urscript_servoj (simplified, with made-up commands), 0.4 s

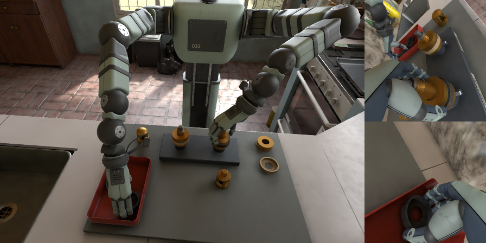R joints 104 16 37 52 21 -16 -46, 709 -195 28, 0 -1 -100, 96 27 0, 55, tips 13 6 104, 18 74 105, 3 73 105, -10 67 102. L joints 116 36 60 105 32 -12 -79, 501 64 94, 0 -1 -100, -43 90 -1, 51, tips 12 -8 105, 18 -72 106, 3 -72 106, -11 -70 102. Torso joints 780. Base. Camera 994 -29 610, -73 -5 -69, -8 100 1
right: servoj([1.8072, 0.2811, 0.6395, 0.9130, 0.3585, -0.2877, -0.8109])
right: rq_move(82)
right: set_thumb([0.013, 0.006, 0.104])
right: set_index([0.018, 0.074, 0.105])
right: set_middle([0.003, 0.073, 0.105])
right: set_ring([-0.010, 0.067, 0.102])
left: servoj([2.0233, 0.6243, 1.0429, 1.8330, 0.5651, -0.2041, -1.3701])
left: rq_move(95)
left: set_thumb([0.012, -0.008, 0.105])
left: set_index([0.018, -0.072, 0.106])
left: set_middle([0.003, -0.072, 0.106])
left: set_ring([-0.011, -0.070, 0.102])
set_torso([0.780])
set_base([0.000, 0.000, 0.0000])

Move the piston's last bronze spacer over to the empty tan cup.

right: servoj([1.9095, 0.2907, 0.6351, 0.9667, 0.3995, -0.3300, -0.8030])
right: rq_move(62)
right: set_thumb([0.013, 0.003, 0.105])
right: set_index([0.018, 0.076, 0.105])
right: set_middle([0.003, 0.076, 0.105])
right: set_ring([-0.010, 0.071, 0.102])
left: servoj([2.0278, 0.6263, 1.0428, 1.8343, 0.5681, -0.2081, -1.3693])
left: rq_move(151)
left: set_thumb([0.013, -0.023, 0.103])
left: set_index([0.018, -0.063, 0.105])
left: set_middle([0.004, -0.067, 0.105])
left: set_ring([-0.011, -0.067, 0.102])
